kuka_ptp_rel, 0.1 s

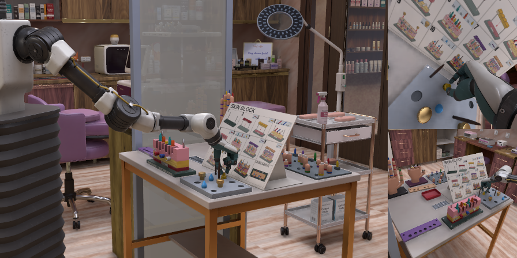R joints 19 41 55 31 -45 13, 460 -635 49, 0 0 -100, 85 -53 0, 4, tips 15 33 125, 15 61 126, 7 43 74, -10 40 66, -22 39 60. Torso joints 438. Base. Camera -1363 -1357 588, 89 41 -19, 42 -91 0

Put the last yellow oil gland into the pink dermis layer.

PTP_REL {A1 0.04, A2 -0.01, A3 -0.06, A4 0.00, A5 0.01, A6 -0.03}
GRIP(0.0)
SET_thumb({thumb_x 0.1, thumb_y 1.3, thumb_z 0.0})
